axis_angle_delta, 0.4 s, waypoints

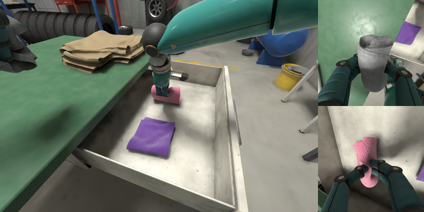R 602 -27 743, 41 -13 -90, -86 28 -43, 1, tips 0 -13 145, 12 5 146, -12 5 146. L 383 259 975, 0 3 -100, -6 -100 -3, 14, tips 0 20 146, 12 -11 147, -12 -11 147. Base. Head 0 43. Camera 191 0 1038, 73 0 -68, 0 -100 0

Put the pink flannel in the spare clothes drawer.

right position: -2.1 0.7 -2.3; rotation: 0.30 0.95 -0.10 3.9; gripper: 0.0; thumb: 0.0 2.4 -1.3; index: 0.0 -1.8 -1.0; middle: 0.0 -1.8 -0.9
left position: 0.0 0.0 0.0; gripper: 0.0; thumb: 0.0 -0.3 -0.1; index: 0.0 0.2 -0.1; middle: 0.0 0.3 -0.1
base: 0.0 0.0 0.0
